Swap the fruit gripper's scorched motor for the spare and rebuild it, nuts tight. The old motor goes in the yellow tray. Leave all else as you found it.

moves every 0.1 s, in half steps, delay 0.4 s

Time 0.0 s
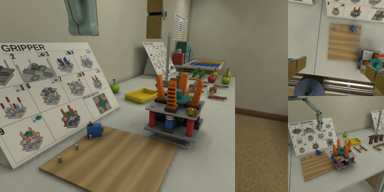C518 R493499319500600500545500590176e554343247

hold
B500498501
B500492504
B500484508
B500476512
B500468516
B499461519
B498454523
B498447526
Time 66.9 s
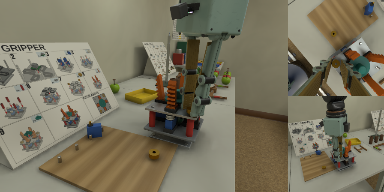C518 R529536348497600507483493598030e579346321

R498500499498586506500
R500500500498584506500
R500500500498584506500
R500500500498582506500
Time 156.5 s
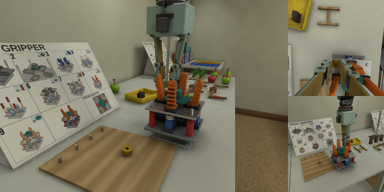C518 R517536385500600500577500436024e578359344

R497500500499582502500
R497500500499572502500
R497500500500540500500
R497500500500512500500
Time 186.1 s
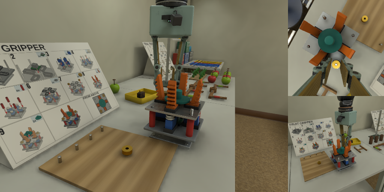C518 R517537384500600500400500506030e577360344

R500500500500558500500
R500500500500578500500
R500500500502584501500
R500500500500584500500
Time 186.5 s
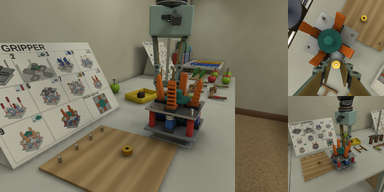C518 R517537385500600500401500514029e577360344

R500500500500584500500
R500500500500584500500
R500500500500584500500
R500500500500586500500
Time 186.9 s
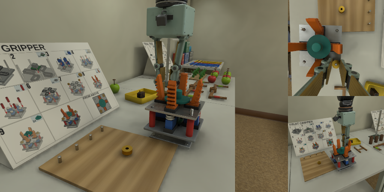C518 R517537385500600500425500566024e577360344

R500500500500586500500
R500500500500584500500
R500500500500584500500
R500500500500584500500
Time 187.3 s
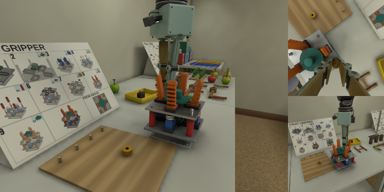C518 R517537385500600500477500597024e577360344

R500500500500584500500
R500500500500584500500
R500500500500584500500
R500500500500584500500
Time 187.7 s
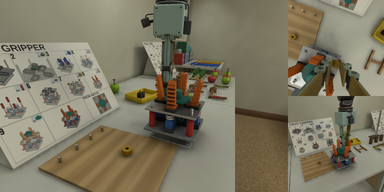C518 R517537385500600500537500593024e577360344

R500500500500584500500
R500500500500584500500
R500500500500584500500
R500500500500584500500
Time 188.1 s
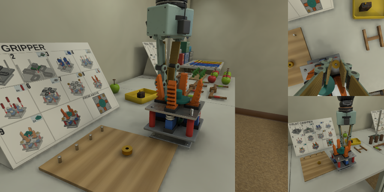C518 R517537385500600500584500555024e577360345

R500500500500584500500
R500500500500584500500
R500500500500584500500
R500500500500584500500
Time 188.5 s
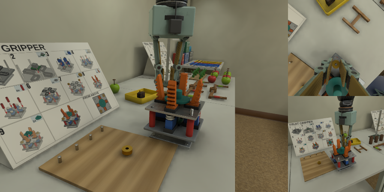C518 R517537385500600500600500497024e577360345

R498500499500582500500
R498500499500580500500
R500500500500574500500
R500500500500568500500
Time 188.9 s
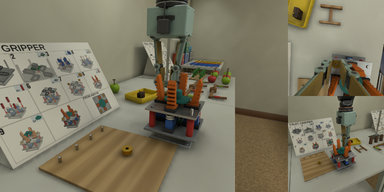C518 R517537385500600500580500441024e577360345

R500500500500558500500
R500500500500550500500
R500500500500534500500
R500500500500518500500
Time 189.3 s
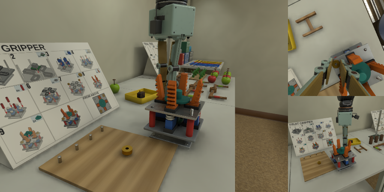C518 R517537385500600500541500409024e577360344

hold
hold
R500500500500502500510
R500500500500502500505
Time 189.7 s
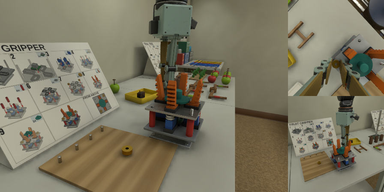C518 R517537385500600500518500402025e577360344

hold
hold
hold
hold
R500496500
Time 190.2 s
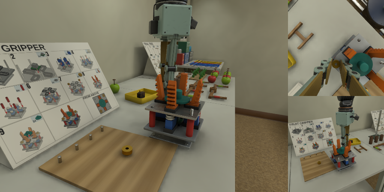C518 R517538385500600500517500401035e577360344

R500486500
R501468498500496500500
R500442497500484500500
R498418496500468500500
R493400489500446500500
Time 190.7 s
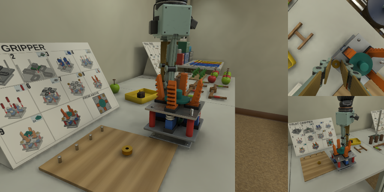C518 R517537385500600500517500401031e578359344

R486398479498428499500
R474410462500420497500
R463434444500416497500
R452474423500416497500
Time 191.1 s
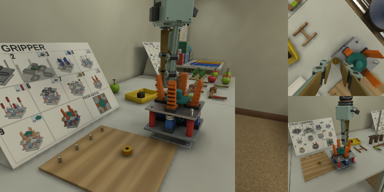C518 R517524384499600501532501405031e584350339

R446510413498416499500
R443540411498418499500
R448554415498418499500
R451566420497416500500
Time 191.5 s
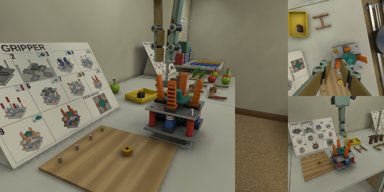C518 R511507375499600501579501438031e586343329

R455576425497416500500
R457582435498418503500
R463588440498418503500
R470596451498418503500
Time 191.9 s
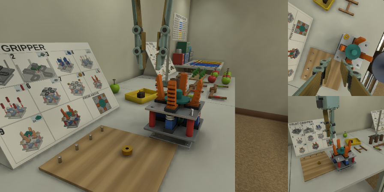C518 R500515357501600501600499493031e575349321

R476602460498418503500
R483602473498418503500
R491590485499422504500
R497566495500436503500
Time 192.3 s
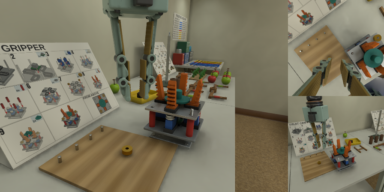C518 R492532344501600500586499551031e563360317

R500540500500456503500
R500516500500478503500
hold
R500500500499500502500
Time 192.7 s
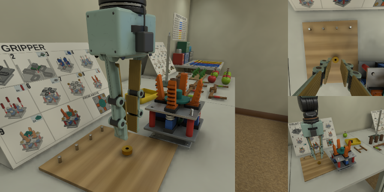C518 R489551339501600500545499589031e553372317

hold
hold
R500512500500500500503
R500524500
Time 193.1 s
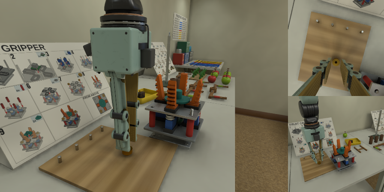C518 R489555338500600500531500595031e553373317

R500530500
R500524500
hold
R500504500
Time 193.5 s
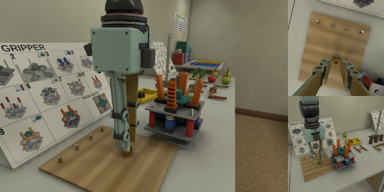C518 R489556339500600500531500595033e552375318

hold
hold
R502500501500500500466
hold
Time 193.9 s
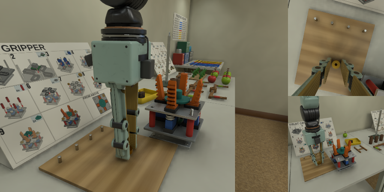C518 R489560339500600500531500595033e551377318

R500500500
hold
hold
hold
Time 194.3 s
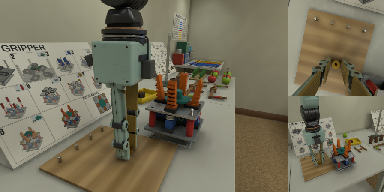C518 R489560339500600500531500595032e551377318

R500498500
R500488500500496500500
R504470501500488500500
R513442503500464500500
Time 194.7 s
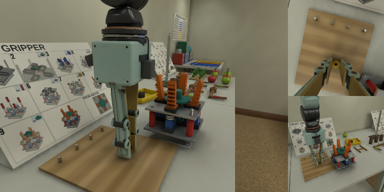C518 R489560339500600500531500595024e551377318

R523420506500440500500
R532408508498426499500
R541408510500422497500
R545410511500420497500
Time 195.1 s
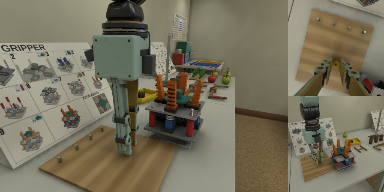C518 R490554339500600500520500598024e554372318

R550410512500418497500
R554414512499418494500
R557416515499418494500
R562422516501420496500
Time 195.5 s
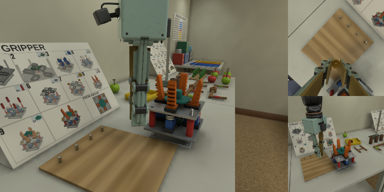C518 R498536341498600501465499594024e566357316

R566426517500422497500
R569438517500422497500
R569462517499422494500
R566488514499422494500
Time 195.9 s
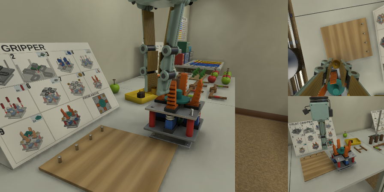C518 R509518344499600500419499559024e580343315

R553528514501424496500
R541568512500428497500
R523594506500448497500
R510592503501474498500
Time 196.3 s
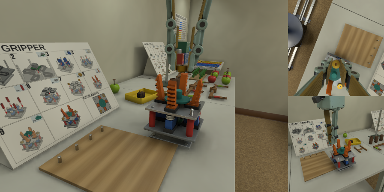C518 R523509347499600500400499506024e592333316

R503570500503492500500
R500546500
R501520498
R500506500500500503500
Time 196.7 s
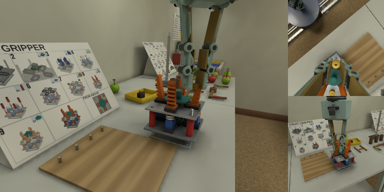C518 R529526349501600499405500469024e585341322

hold
hold
hold
hold
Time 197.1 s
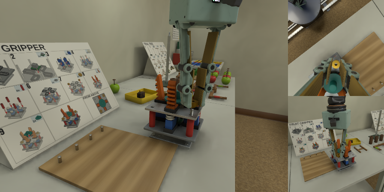C518 R529532348500600500405500468024e581345323

R500502500
R500504500
R500508500
R500508500
R500510500
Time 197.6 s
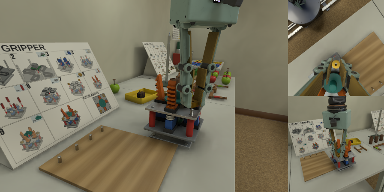C518 R529532349500600500405500468024e581345323

R500508500
R500510500
R500510500
R500510500
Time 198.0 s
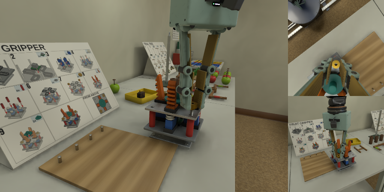C518 R529534349500600500405500468024e580346324

R500508500
hold
R499500502
hold
